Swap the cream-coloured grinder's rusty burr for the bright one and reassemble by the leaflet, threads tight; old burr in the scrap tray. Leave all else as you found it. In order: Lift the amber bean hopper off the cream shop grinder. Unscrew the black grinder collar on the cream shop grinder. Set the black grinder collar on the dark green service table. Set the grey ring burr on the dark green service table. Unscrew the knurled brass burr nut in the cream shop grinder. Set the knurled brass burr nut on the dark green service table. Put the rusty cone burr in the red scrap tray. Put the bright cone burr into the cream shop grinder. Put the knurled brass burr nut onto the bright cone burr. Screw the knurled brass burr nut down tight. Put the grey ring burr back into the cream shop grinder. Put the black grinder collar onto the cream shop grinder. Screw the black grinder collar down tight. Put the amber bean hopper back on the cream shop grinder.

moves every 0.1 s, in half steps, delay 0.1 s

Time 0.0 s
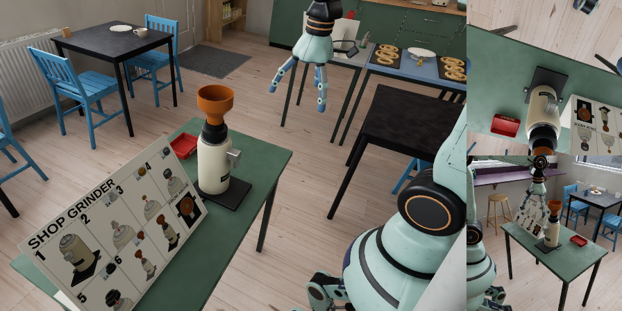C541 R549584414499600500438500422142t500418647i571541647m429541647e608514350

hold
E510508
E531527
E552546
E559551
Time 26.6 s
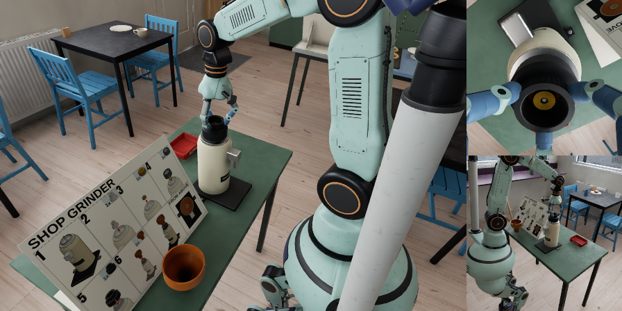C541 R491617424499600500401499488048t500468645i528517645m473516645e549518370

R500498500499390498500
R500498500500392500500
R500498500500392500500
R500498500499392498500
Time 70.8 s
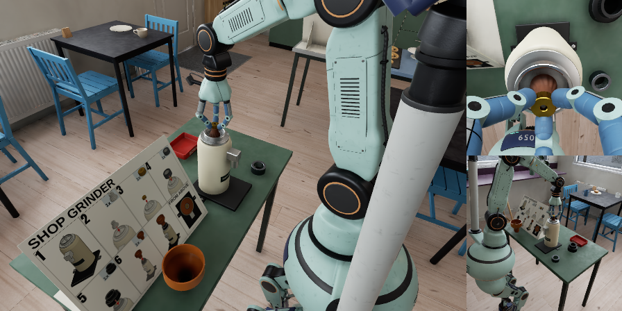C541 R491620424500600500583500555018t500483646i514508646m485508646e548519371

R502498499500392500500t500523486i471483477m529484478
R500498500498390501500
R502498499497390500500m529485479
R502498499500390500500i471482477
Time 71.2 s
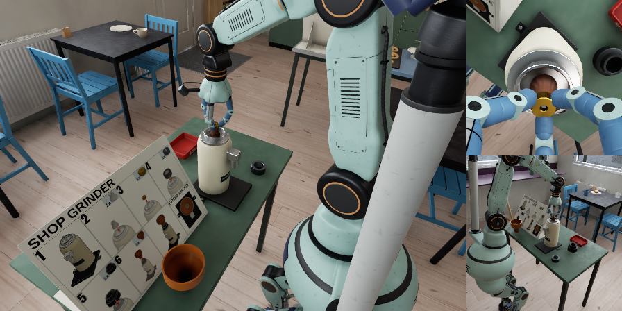C541 R491620424499600500517500599017t500483645i513508646m485508645e548519371

R500498500500390500500
R500498500499392498500
R500498500499392498500
R500498500498390501500
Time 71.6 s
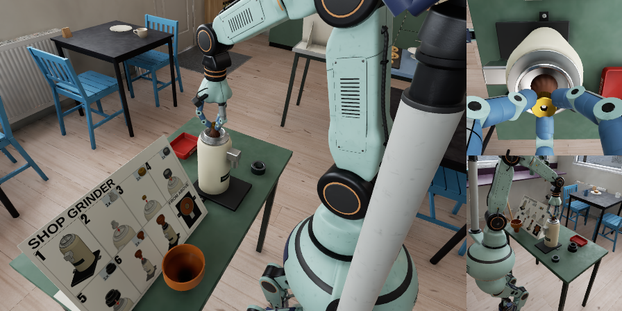C541 R491620424500600500439500579017t500483645i514508646m486509645e548519371

R501498502498392501500
R501498502500390500500
R500498500500392500500
R500498500499392498500
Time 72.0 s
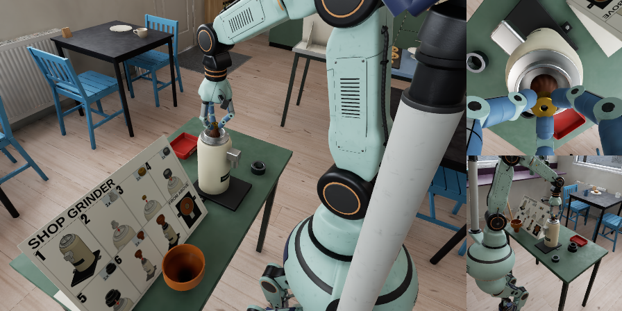C541 R491620424500600500400500509017t500483645i514508646m486509645e548519371

R500498500499390498500
R500498500500392500500
R500498500500390500500
R500498500500390500500
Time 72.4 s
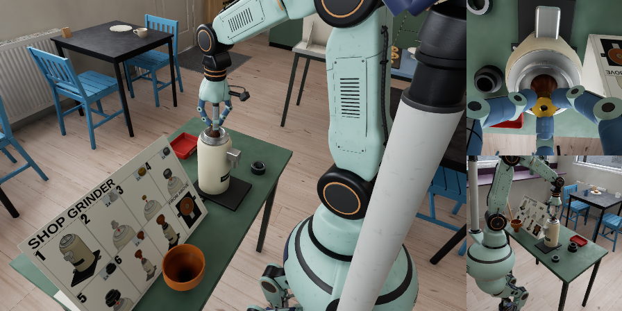C541 R491620424500600500426500433017t500484645i514508646m486509645e548519371

R500498500500392500500
R500498500500392500500
R500498500500390500500
R500498500499394498500t500522487i470483477m527483479
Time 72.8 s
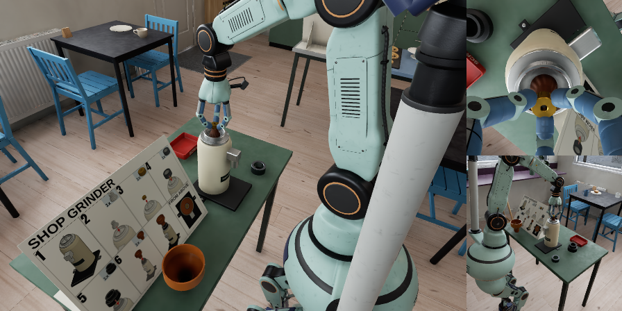C541 R491620424500600500498500400017t500483645i514508646m486509645e548519371

R500498500499410498500
R500498500498430501500
R500498500498460501500
R500498500500486500500t500520489i473484480m525485482
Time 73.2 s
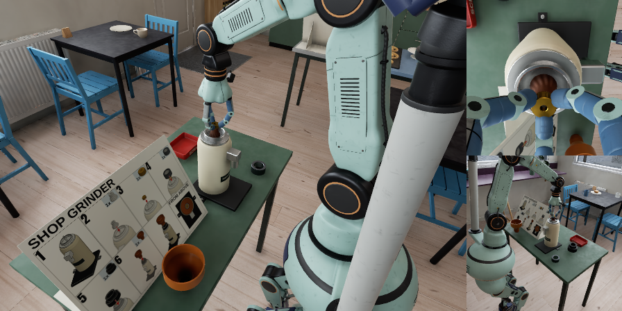C541 R491620424500600500556500417017t500483645i514508646m486508645e548519371

Rt500515493i479487486m520489488
hold
Rt500515492
hold
R500498500500502500500t500508496i489493494m511494495
R500498500500504500500t500500501i499500500m501500500
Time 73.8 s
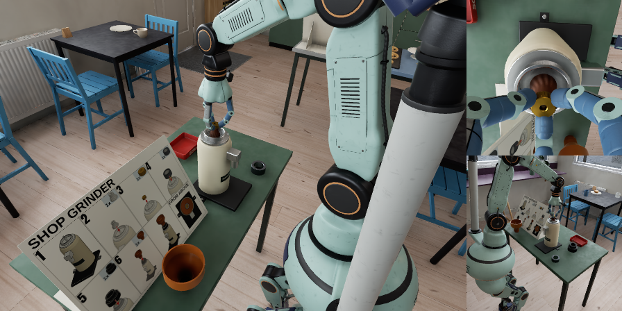C541 R491619424500600500558500418017t500483646i514508646m486508645e548519371

R498498501500518500500t500498500i502501500m498501500
R498500501500540500500t500496500i503502500m497502500
R500500500500566500500t500496499i503502499m497501499
R500500500502592499500t500498500
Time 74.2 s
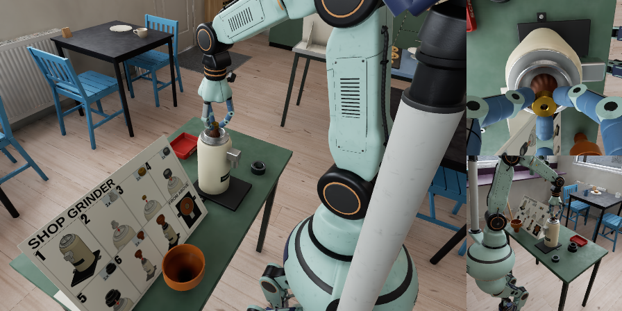C541 R491619424500600500544500410023t500480646i517509646m483510646e548519371

R500500500502608499500t500499500i502502500m498501500
R500500500500612500500t500499501i502502501m498501501
R502500499501612502500t500498501m498501501
R500500500502612499500m498501501
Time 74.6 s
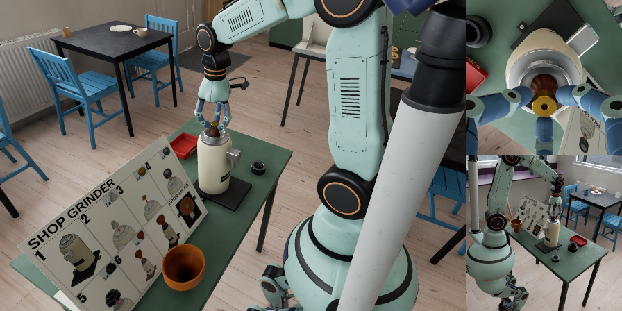C541 R491619424500600500470500404029t500478646i519511646m481511646e548519371

R500500500502612499500i501501500
R500500500500612500500
R500500500500612500500
R500500500500612500500
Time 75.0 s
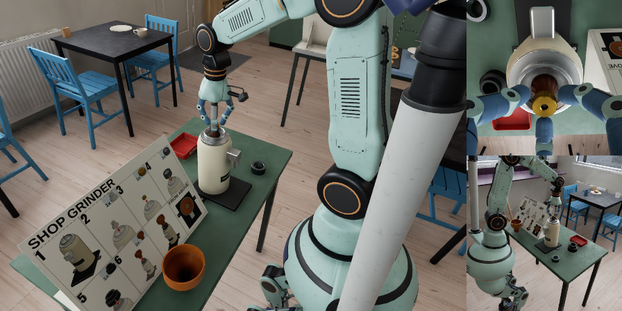C541 R491619424500600500409500459032t500476647i520512647m479512647e548519371

R500500500501612502500
R500500500503614500500
R500500500502612499500
R500500500500612500500
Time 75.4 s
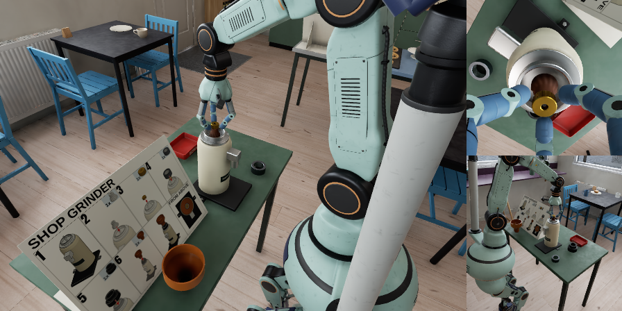C541 R491619424500600500409500542032t500476647i521512647m479512647e548518371

R500500500500612500500
R500500500500612500500
R500500500501610502500
R500500500503612500500
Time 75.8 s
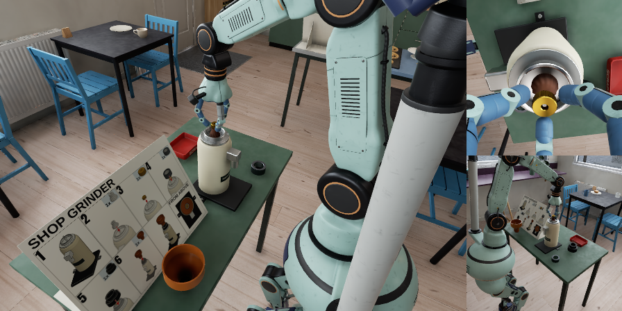C541 R491619424500600500471500596032t500476647i521512647m479512647e548519371

R500500500502612499500
R500500500500614500500
R500500500501612502500
R500500500501612502500
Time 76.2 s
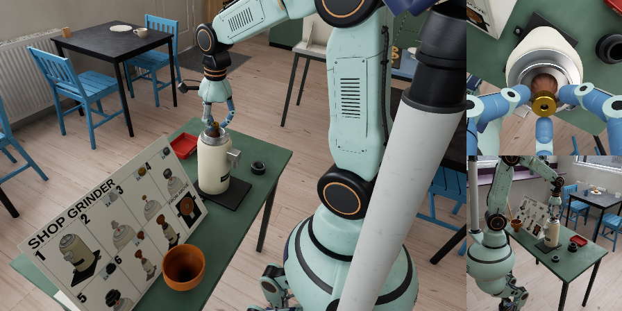C541 R491619424500600500553500585032t500476647i521512647m479512647e548519371

R500500500500586500500
R500500500500540500500
R500500500502510499500
hold
